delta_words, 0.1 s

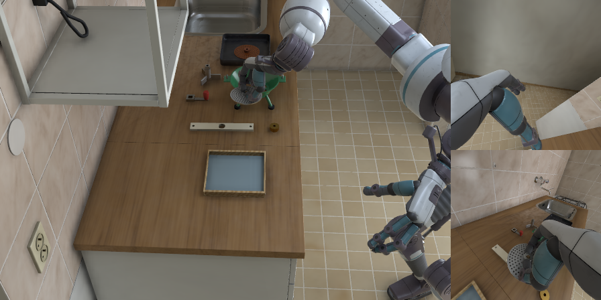R 35 1064 1391, -35 93 -13, -33 1 95, 7, tips 24 38 133, 27 74 136, 9 56 79. L 313 997 834, -80 58 14, 6 -17 98, 119, tips 21 14 152, 30 -130 154, 6 -130 154. Base. Camera 1216, -2 68 73, 100 3 0

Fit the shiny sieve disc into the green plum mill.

R right 8 up 2 away 44 tipaway 1 cw 3 close 7t501509497i502491495m500499501 L right 0 tipaway 0i500500500m500500500 B500500500
